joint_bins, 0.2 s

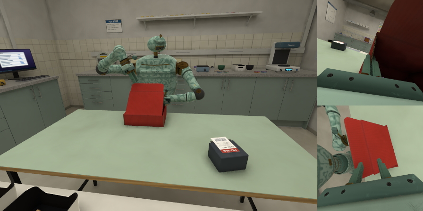R joints 106 34 -67 95 144 -111 14, 510 -84 277, 0 44 -90, 100 -3 -1, 41. L joints 65 30 -99 121 -8 -128 145, 512 108 127, 97 9 21, 7 -99 10, 2. Torso joints 249. Base. Camera 1530 221 487, -93 -13 -35, -13 99 -2

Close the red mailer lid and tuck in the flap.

130 124 126 122 135 123 125 94 128 128 128 128 128 128 128 8 128 128 128 128
